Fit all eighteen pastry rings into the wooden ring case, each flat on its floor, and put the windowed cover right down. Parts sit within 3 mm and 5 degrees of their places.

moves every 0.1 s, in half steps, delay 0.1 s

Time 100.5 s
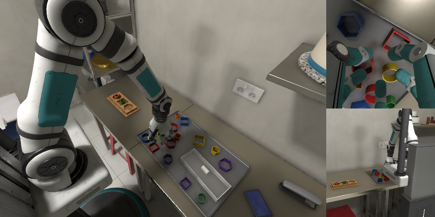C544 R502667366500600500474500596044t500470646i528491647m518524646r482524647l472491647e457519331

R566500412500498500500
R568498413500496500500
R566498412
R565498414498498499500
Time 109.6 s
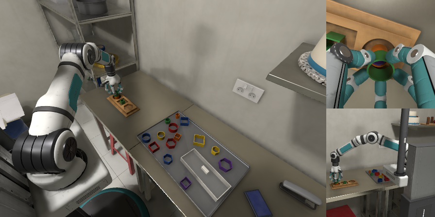C544 R414681482500600500486500599035t500475646i524492646m515521646r485521646l476492646e418569392

R500502497
R500504497
R500506497
R501508496
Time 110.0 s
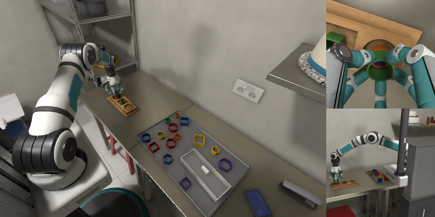C544 R414682482500600500486500599035t500475646i524492646m515521646r485521646l476492646e418570392

R501512496
R501514496
R501512496i495503498m496495497r503494498
R500508497
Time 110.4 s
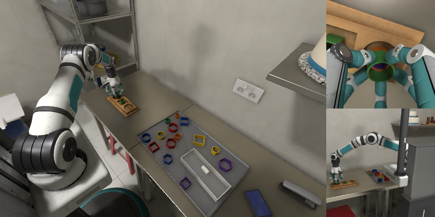C544 R414685481500600500486500599035t500475645i524492645m516521646r485521646l476492646e418572392

R500506497
R500506497
R500508497
R500508497
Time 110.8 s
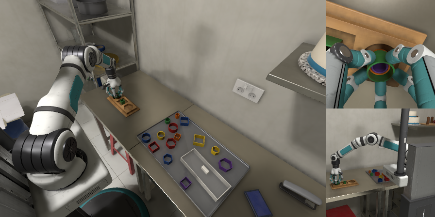C544 R414687481500600500486500599035t500475646i524492646m515521646r485521646l476492647e418573393

R500506497
R500504497
R500502497
hold
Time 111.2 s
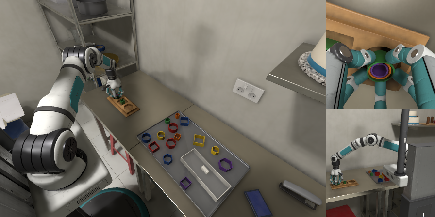C544 R414688481500600500486500599035t500475646i524492646m515521646r485521646l476492647e418574393

hold
Ri495502498l506503497
hold
R501498496
R502498494
hold
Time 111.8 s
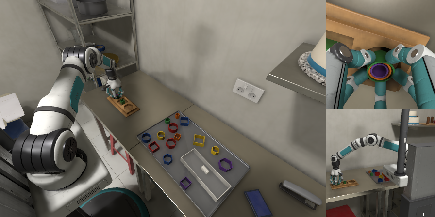C544 R414689481500600500486500599035t500475646i524492646m515521645r485521646l476492646e418574393

hold
hold
Rt500502499i498501499m498498499r502497499l503502499
Rt500499500i499500500m500499500r500499500l501500500
R500498497i501500500m500501500r499500500l499500500
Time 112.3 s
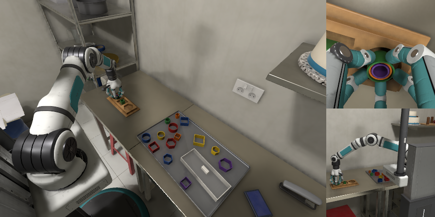C544 R414689481500600500486500599036t500474646i524492646m515521646r484521647l475492647e418574393

Ri501500500m500501500r499501500
Rt500499500m501501500l499500500
Ri501500500m501501500r499501500l499500500
Rt500499500
hold
